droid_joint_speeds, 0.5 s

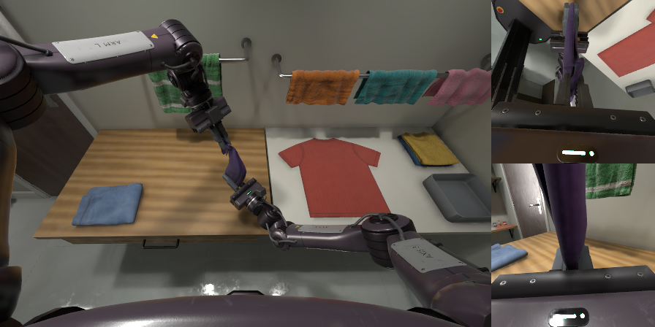R joints 41 18 -109 64 58 7 -116, 545 67 948, 70 70 13, 71 -71 0, 10. L joints 107 21 -114 69 -70 50 6, 536 62 1126, -30 -41 -86, 70 -71 9, 7. Torso joints 849. Base. Head 0 52. Camera 132 0 1553, 61 0 -79, 0 -100 0

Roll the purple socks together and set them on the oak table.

[-0.05, 0.01, 0.09, 0.01, -0.04, 0.05, 0.25, 0.94, 0.00, 0.15, 0.05, 0.18, 0.04, -0.10, 0.00, 0.94, 0.000, 0.000, 0.000, 0.000, 0.00, 0.00]
